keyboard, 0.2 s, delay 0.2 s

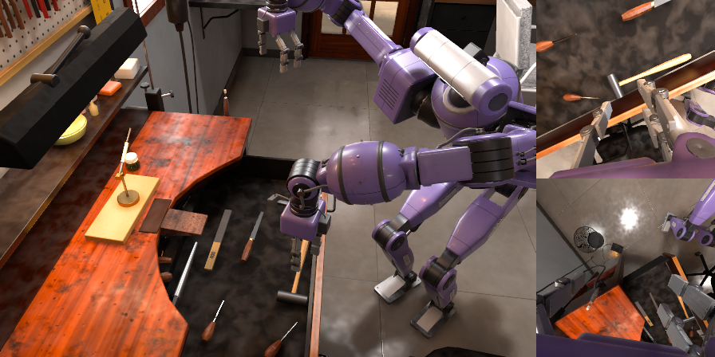R 24 630 1299, 0 100 0, 60 0 -80, 128. L 77 850 698, 1 100 1, 39 -1 92, 54. Camera 1668, 0 65 76, 100 0 0

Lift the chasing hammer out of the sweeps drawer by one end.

L> a8 f25 s10 q4
